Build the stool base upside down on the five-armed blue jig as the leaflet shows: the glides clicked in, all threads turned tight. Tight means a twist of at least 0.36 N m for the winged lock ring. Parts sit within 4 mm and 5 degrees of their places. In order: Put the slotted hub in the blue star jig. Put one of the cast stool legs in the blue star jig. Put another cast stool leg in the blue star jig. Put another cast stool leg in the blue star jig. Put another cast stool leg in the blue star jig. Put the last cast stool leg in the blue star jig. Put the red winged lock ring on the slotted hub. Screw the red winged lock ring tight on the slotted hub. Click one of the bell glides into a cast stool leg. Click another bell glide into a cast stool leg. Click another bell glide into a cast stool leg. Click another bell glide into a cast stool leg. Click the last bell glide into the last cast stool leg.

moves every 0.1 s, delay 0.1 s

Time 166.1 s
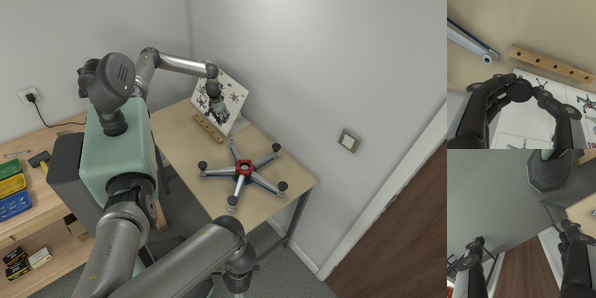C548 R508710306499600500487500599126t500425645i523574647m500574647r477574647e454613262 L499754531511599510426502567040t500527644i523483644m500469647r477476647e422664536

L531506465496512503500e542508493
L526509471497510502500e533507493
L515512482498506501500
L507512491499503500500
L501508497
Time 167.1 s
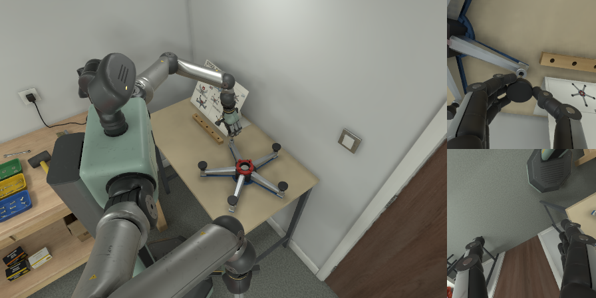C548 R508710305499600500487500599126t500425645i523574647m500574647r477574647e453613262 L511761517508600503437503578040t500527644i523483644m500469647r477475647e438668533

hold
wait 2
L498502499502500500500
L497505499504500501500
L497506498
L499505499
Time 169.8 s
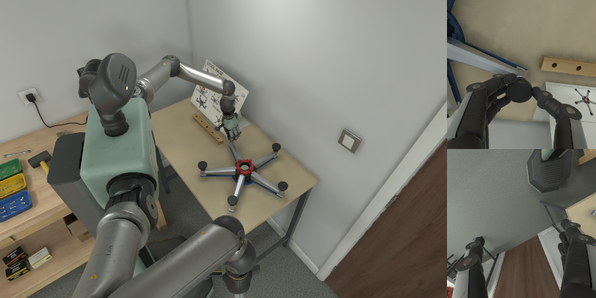C548 R508710306499600500487500599126t500425645i523574647m500574647r477574647e453613262 L510769517507599507437499578040t500526643i523483644m500468647r477475646e439671532

Lt500501500i500499500m500499500r500499500
hold
Li500499500m500499500r500499500
Lt500500499i500499500
L499499499t500502500i500497500m500497500r500497500
L499492499t500507501i500489501m500494500r500492500
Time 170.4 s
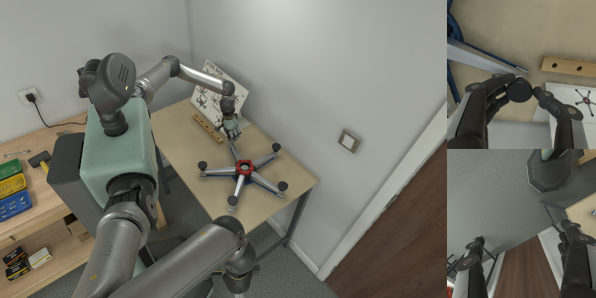C548 R508710306499600500487500599126t500425645i523574647m500574647r477574647e453613262 L510769517508599507437499578046t500529643i523480645m500465647r477472647e439671532

L499481500t500505501m500500499r500496500
L494468500t500505501i500490501m500499499r500496500
L487458500502500499500t500507501i500490501m500496500r500496500e487477506
L474457501504500498500t500509501i500489501m500492500r500492500e477470508
L460464501505500497500t500511500i500488500m500490500r500490500e464478508
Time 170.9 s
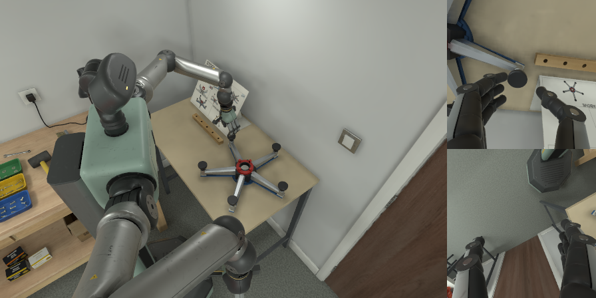C548 R508710306499600500487500599126t500425645i523574647m500574647r477574647e453613262 L504752517510599510437499578060t500537645i523465646m500459647r477464647e432662535

L451473501505500497500t500512500i500488500m500489500r500489500
L448479501506500496500t500513500i500488500m500488500r500488500
L461486501505500497500t500513500i500488500m500488500r500488500
L480492500t500513500i500488500m500488500r500488500
L493497500t500513500i500488500m500489500r500488500
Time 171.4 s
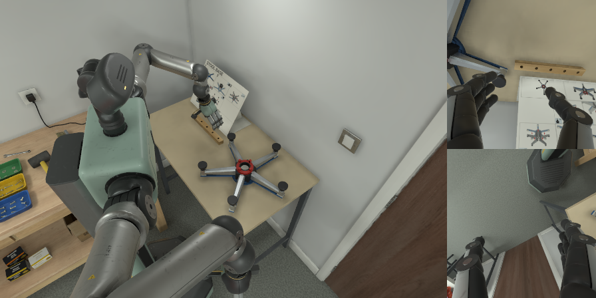C548 R507710306499600500487500599126t500425645i523574647m500574647r477574647e453613262 L483742518515597518437496578094t500555645i523447647m500442647r477446647e410659537

L495498500501500500500t500514500i500488500m500489500r500489500
L493498500i500488500m500490500r500489500
L492497500t500511500i500489500m500491500r500489500
L491496500501500499500i500492500r500491499
L492497499t500506500i500495500m500498500r500494500
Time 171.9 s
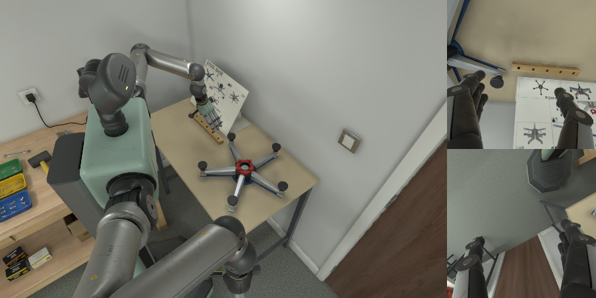C548 R508710306499600500487500599126t500425645i523574647m500574647r477574647e453613262 L480741518516597519437495578126t500571645i523429647m500426647r477429647e406659537

L493499498t500504500
L494499499500500499500i500499500r500499500
L493497500
L492496501
L492496500501500500500
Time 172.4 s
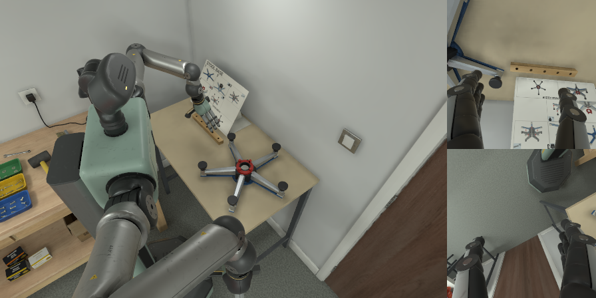C548 R508710306499600500487500599126t500425645i523574647m500574647r477574647e453613262 L477739518517597519437496578126t500575645i523426647m500426647r477426647e402659536

L493497499
L493497499501500499500e495498500
L488495500502500499500e489497498
Re502499501 L482493500502500499500e482486496
L484495500502500499500
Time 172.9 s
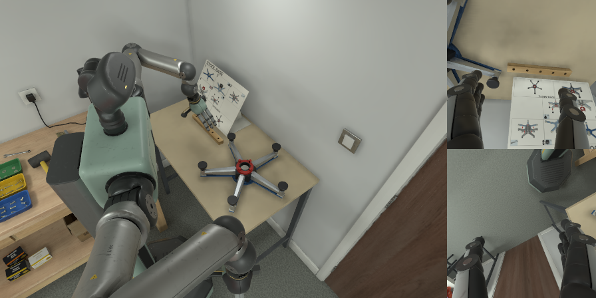C548 R508710306499600500487500599126t500425645i523574647m500574647r477574647e454613262 L472738518518596522437494577126t500575645i523426647m500426647r477426647e397658535

L488496500
L494496500501500499500
hold
hold
hold
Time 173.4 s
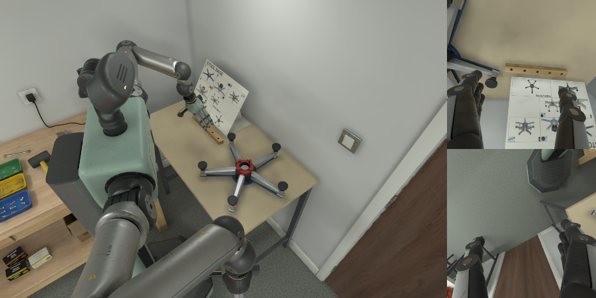C548 R508710305499600500487500599126t500425645i523574647m500574647r477574647e454613262 L470736518519595523437494577126t500575645i523426647m500426647r477426647e394654534

hold
hold
L497500500
hold
hold
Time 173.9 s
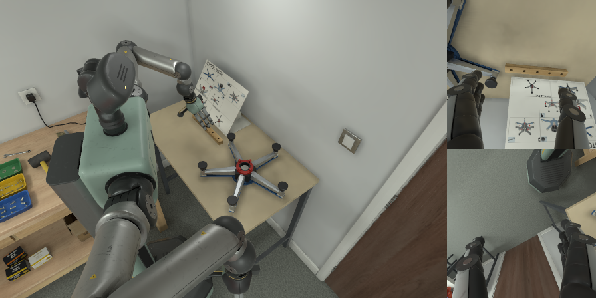C548 R508710306499600500487500599126t500425645i523574647m500574647r477574647e454613262 L469737518519595523437494577126t500575645i523426647m500426647r477426647e394654534

hold
hold
L499499500
hold
hold
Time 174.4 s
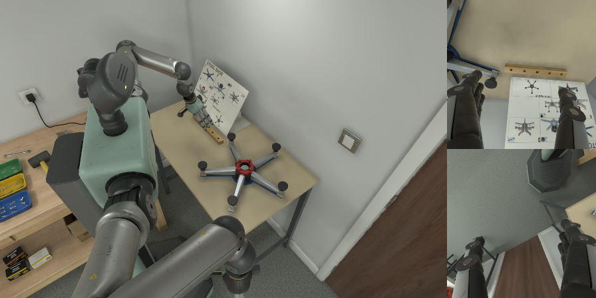C548 R508710306499600500487500599126t500425645i523574647m500574647r477574647e454613262 L469737518519595523437494577126t500575645i523426647m500426647r477426647e394654534

hold
hold
hold
hold
hold
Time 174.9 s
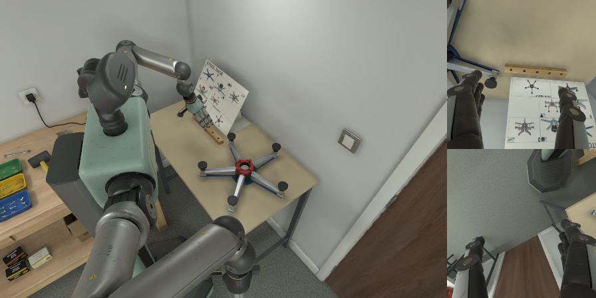C548 R508710306499600500487500599126t500425645i523574647m500574647r477574647e454613262 L469737518519595523437494577126t500575645i523426647m500426647r477426647e394654534

done
